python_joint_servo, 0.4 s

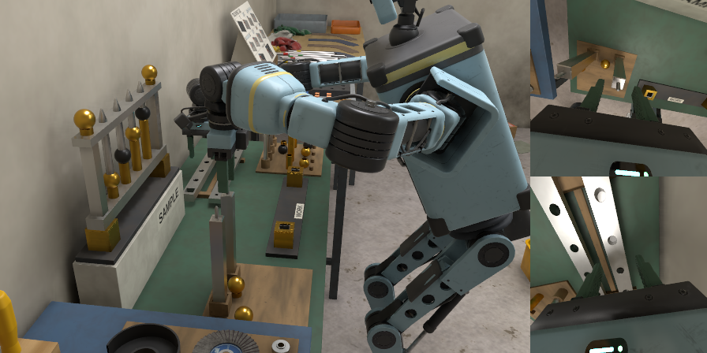R joints 105 8 -80 35 76 -86 -65, 680 -166 73, 0 -1 -100, 100 1 0, 58. L joints 142 64 -106 105 -78 94 -140, 478 368 255, 0 1 -100, 1 -100 -1, 50. Torso joints 406. Base. Camera 264 1279 718, 13 -89 -44, -99 -15 0
right.servo_j([1.841, 0.147, -1.388, 0.609, 1.326, -1.500, -1.127])
right.gripper.move(0.058)
left.servo_j([2.478, 1.116, -1.849, 1.824, -1.364, 1.641, -2.448])
left.gripper.move(0.050)
torso.move(0.406)
base.move(0.000, 0.000, 0.000)

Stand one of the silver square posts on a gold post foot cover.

right.servo_j([1.841, 0.145, -1.388, 0.606, 1.326, -1.500, -1.128])
left.servo_j([2.451, 1.122, -1.854, 1.827, -1.374, 1.616, -2.443])
